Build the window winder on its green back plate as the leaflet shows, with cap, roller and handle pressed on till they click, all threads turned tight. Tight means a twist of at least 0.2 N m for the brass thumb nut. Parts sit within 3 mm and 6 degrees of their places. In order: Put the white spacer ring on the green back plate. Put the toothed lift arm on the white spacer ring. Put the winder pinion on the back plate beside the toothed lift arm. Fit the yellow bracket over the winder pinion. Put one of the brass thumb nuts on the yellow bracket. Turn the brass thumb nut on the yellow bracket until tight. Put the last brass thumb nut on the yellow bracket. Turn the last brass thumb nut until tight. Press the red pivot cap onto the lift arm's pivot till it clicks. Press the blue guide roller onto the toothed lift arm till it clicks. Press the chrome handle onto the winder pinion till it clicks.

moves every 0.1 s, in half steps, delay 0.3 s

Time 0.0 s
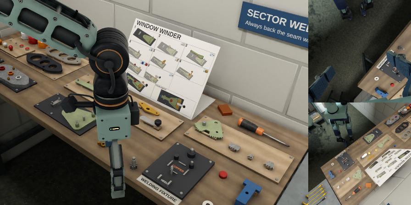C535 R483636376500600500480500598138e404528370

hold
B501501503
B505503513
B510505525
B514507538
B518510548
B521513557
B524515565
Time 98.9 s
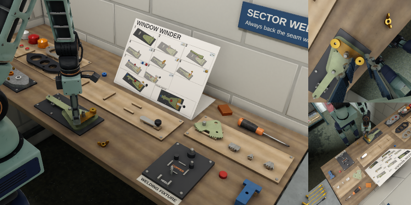C535 R438686487500600500525500403031e437539444

R498500500500600500500
R498500502500616500500
R500500502500620500500
R500500502502620500500
R498500502502620500500
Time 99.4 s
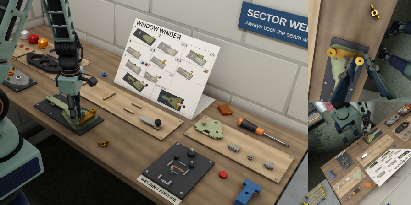C535 R438686487500600500467500406026e432538446

R498500504500618500500
R498500504500618500500
R498500504502616500500e465498515
R498500504502618500500
R498500504502620500500
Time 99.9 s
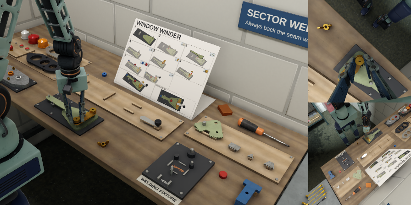C535 R438686486500600499400500490025e423537450

R498500504500618502500
R498500504500618502500
R496500504502618500500
R496500504502616500500
R496500504500616502500
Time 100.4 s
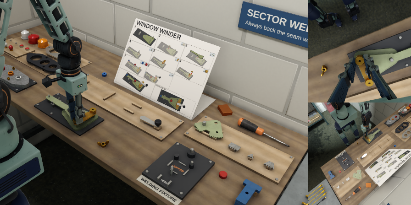C535 R438686486500600499448501586025e415538454

R496500504500618502500
R496500504500618500500
R496500504500620500500
R496500504500616502500e456512518
R494500503500616502500
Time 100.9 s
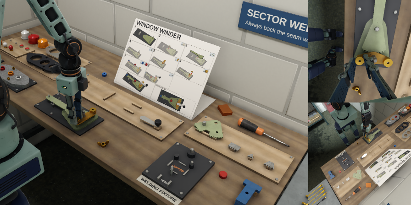C535 R438686486500600500555500584025e406539458

R494500503500612500500
R494500503500570500500
R494500501500514502510
R494500499500454502506
R496500500500404500500
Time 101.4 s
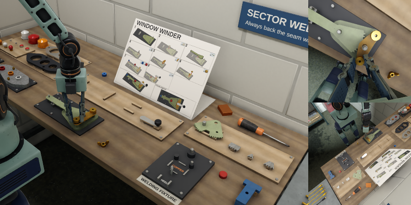C535 R438686487501600500600499503025e396542463

R500500498500384500500
R502500500500380500500
R502500500502384500500
R500498500502382500500
R500498498500380500500
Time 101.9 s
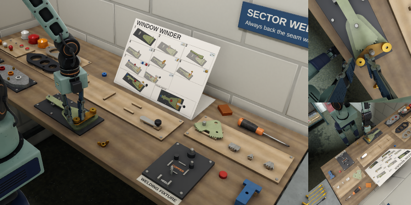C535 R438686487500600499567500574031e403540459

R500500500500380500500
R502500500500382500500
R502500500500384498500
R502500500500384498500
R500500498500384500500
